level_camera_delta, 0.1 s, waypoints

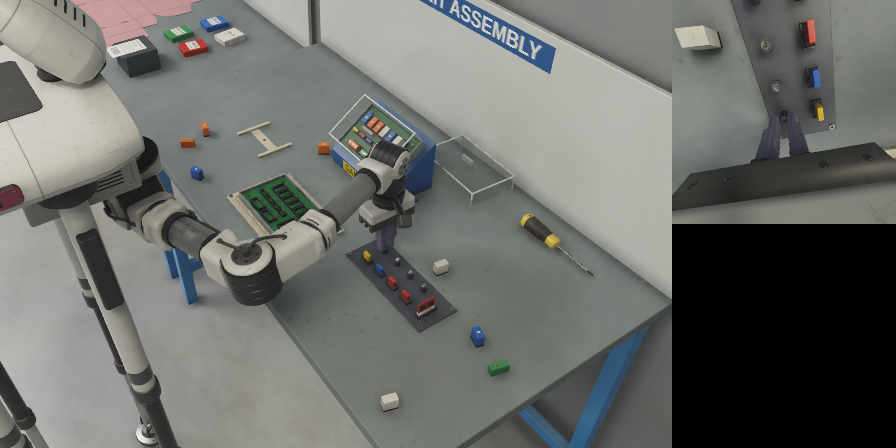R 94 1010 1034, 0 100 0, -84 0 -54, 12. Base. Camera 1044, -1 68 74, 100 1 0

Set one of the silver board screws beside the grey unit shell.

R500502500499500500500 B500500500
